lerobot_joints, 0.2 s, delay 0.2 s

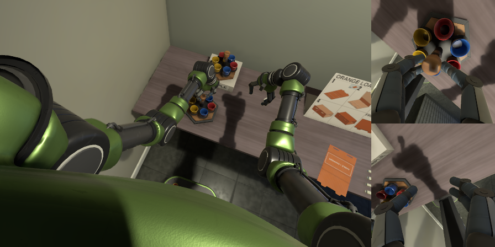R joints 0 25 77 35 -84 118, 650 -160 1061, -1 -2 -100, -43 -90 2, 63, tips 0 -40 145, 12 40 147, -12 39 147. L joints -11 24 63 20 -68 132, 617 105 964, -12 18 -98, 57 -79 -22, 28, tips 0 23 145, 12 -23 146, -12 -22 147. Torso joints 834. Base. Camera 91 19 1816, 37 13 -92, 34 -94 0
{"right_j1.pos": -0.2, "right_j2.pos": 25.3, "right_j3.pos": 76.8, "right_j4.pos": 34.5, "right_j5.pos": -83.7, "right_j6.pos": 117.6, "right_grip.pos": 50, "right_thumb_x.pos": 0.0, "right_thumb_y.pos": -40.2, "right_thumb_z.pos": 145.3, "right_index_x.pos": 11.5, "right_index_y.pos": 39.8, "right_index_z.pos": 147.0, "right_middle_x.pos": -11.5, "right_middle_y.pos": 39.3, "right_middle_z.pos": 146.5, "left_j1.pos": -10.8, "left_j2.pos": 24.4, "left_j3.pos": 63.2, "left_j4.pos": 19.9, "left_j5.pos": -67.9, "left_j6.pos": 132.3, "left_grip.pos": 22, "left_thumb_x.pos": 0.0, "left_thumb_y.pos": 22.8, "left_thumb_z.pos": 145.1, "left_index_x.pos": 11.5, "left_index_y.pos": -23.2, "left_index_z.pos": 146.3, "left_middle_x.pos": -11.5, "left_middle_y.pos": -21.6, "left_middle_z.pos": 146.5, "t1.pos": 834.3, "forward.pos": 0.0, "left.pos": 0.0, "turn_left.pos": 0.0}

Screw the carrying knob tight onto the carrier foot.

{"right_j1.pos": -0.2, "right_j2.pos": 25.3, "right_j3.pos": 76.6, "right_j4.pos": 34.5, "right_j5.pos": -83.6, "right_j6.pos": 117.6, "right_grip.pos": 50, "right_thumb_x.pos": 0.0, "right_thumb_y.pos": -40.5, "right_thumb_z.pos": 145.4, "right_index_x.pos": 11.5, "right_index_y.pos": 40.3, "right_index_z.pos": 146.2, "right_middle_x.pos": -11.5, "right_middle_y.pos": 39.6, "right_middle_z.pos": 146.6, "left_j1.pos": -9.8, "left_j2.pos": 28.5, "left_j3.pos": 56.7, "left_j4.pos": 27.7, "left_j5.pos": -90.6, "left_j6.pos": 78.7, "left_grip.pos": 10, "left_thumb_x.pos": 0.0, "left_thumb_y.pos": 15.0, "left_thumb_z.pos": 143.1, "left_index_x.pos": 11.5, "left_index_y.pos": -17.2, "left_index_z.pos": 144.7, "left_middle_x.pos": -11.5, "left_middle_y.pos": -14.9, "left_middle_z.pos": 144.8, "t1.pos": 834.3, "forward.pos": 0.0, "left.pos": 0.0, "turn_left.pos": 0.0}
